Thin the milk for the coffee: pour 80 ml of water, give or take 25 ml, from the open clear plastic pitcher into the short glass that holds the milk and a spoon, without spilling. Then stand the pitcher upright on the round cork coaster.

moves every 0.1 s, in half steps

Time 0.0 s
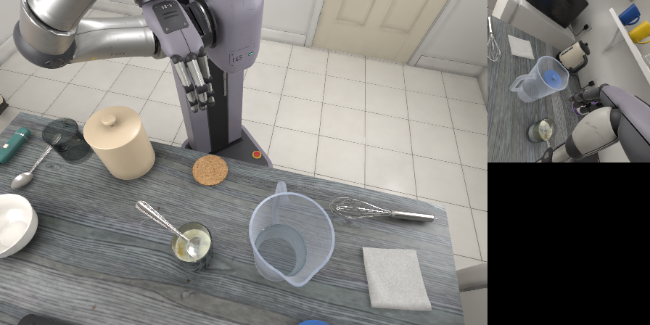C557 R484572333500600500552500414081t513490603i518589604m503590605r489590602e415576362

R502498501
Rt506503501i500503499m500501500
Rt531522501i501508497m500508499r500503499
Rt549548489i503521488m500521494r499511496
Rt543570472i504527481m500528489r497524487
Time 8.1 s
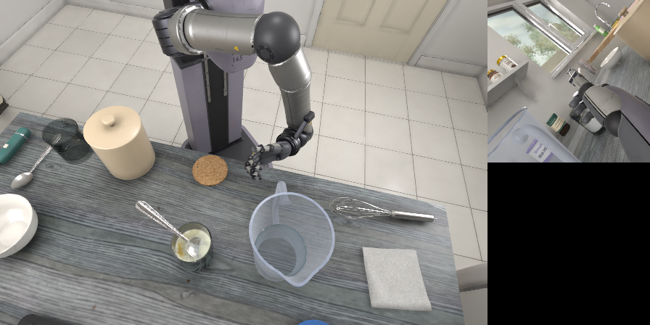C557 R522629324502472404400500498000t554581567i519567588m504571593r489566589e519575367

hold
R503506492
R507514481
R511524462
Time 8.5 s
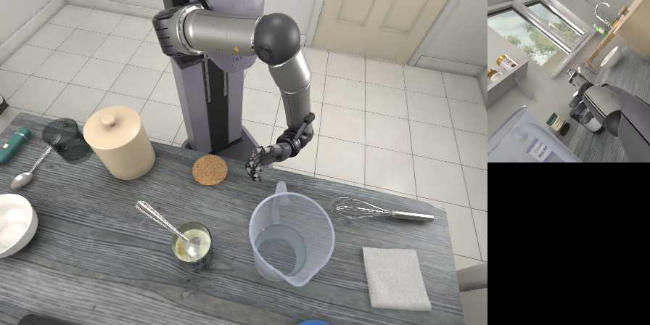C557 R522630323502472404400500498000t554581567i519567588m504571593r489566589e520576367

R516530448
R517524438
R516516436
R517506438e493522483
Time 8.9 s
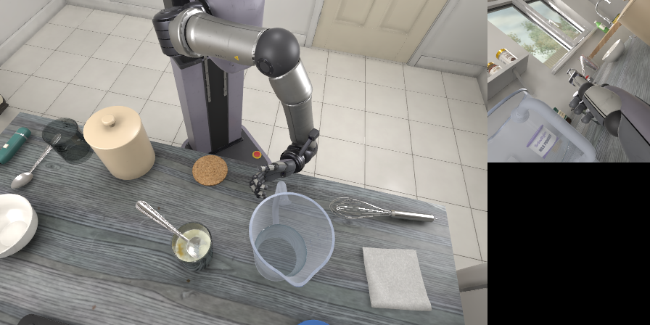C557 R525634313501472404400500499000t554581567i519567588m504571593r489566589e520582365

R518500447e494520485
R523498464e497516490
R526498479i500491495m500489495r501490495
R523498493i500489494m500488493r501488494
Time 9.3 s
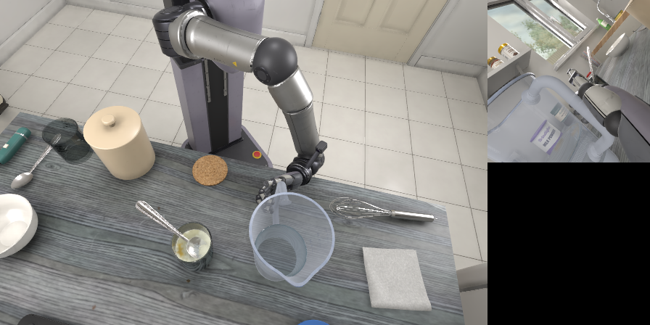C557 R529634305501472404400500499000t554581567i519565587m504569592r489564588e520585363

R519498500i500490494m500488493r501489493
Ri500491493m500490492r500491492
Ri500492492m500491491r500492491
Ri500493492m500492491r500493491
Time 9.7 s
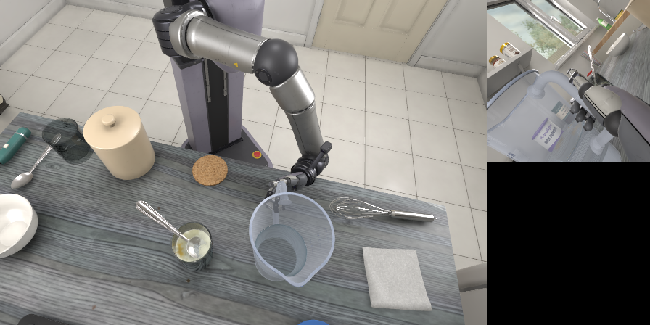C557 R531634305502472404400500498000t554581567i519552578m504553582r489550577e520586363

Ri500496494m500494491r500501502
R501500503i499501502m500494490
Rm501494490
Rm500494490
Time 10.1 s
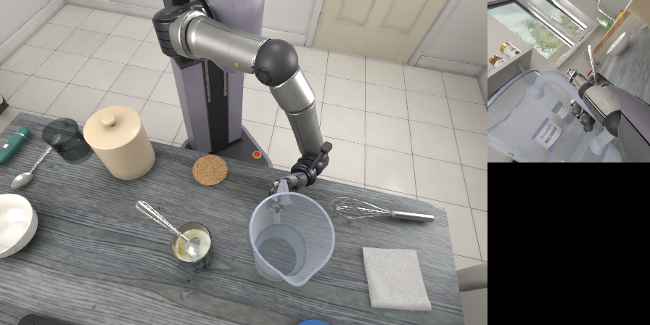C557 R531634305502472404400500498000t554581567i519550576m504546569r489550579e520586363

Ri500500499m500496492r500499499
R500498500498500499500i500499498m500500499r500498498
Rt498501500i500498497m500500499r500497497
R501496503494500498500i500497496m500500498r500497496
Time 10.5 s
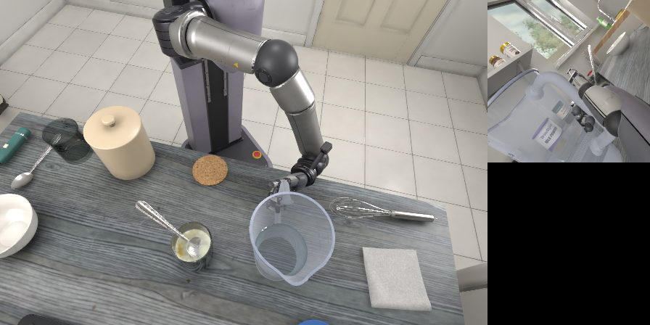C557 R531634305502472404400500498000t554581567i518550575m504543564r489549577e520586363

R501496503492500497500i500497496r500496496
R502496501490500499500t498501500i500497495m500500496r500496495
R500496500490500499500i500497495m500500496r501497495
R500496500490500499500m500500496r501498496
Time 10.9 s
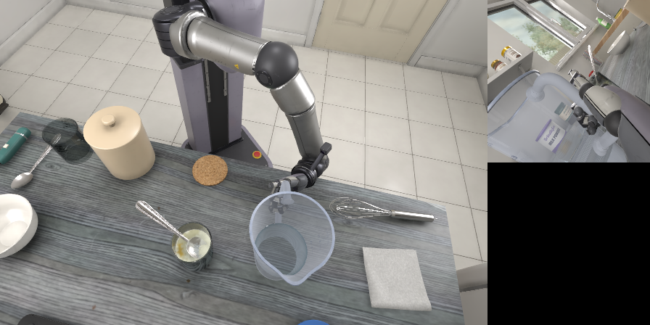C557 R531634305502467405400501498000t551582567i519546571m504543560r490544572e521588364

R500496500489500496500i500498496m500500496r500498496
R501496498489500496500i500498496m500500496r500498496
R501496498491500497500t499500500i500498496m500500496r500498496
R501496498492500497500i500498496m500500496r500498496
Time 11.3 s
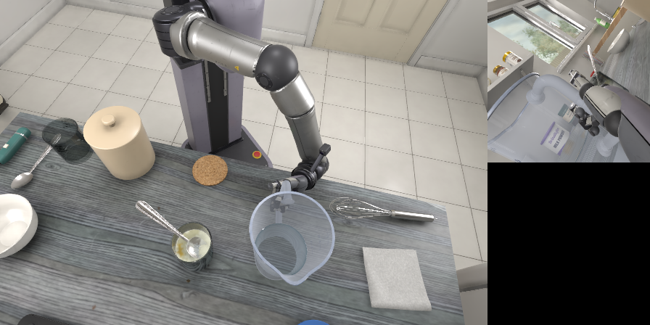C557 R531633304501462408400502498000t551582567i519544568m504542556r490542567e521590363

R501496496494500498500i500498496m500501496r500499496
Rt498501499i500498496m500501496r500499496
Ri500499496r500499496
R501500498t497501499i500499495m500501496r500499496
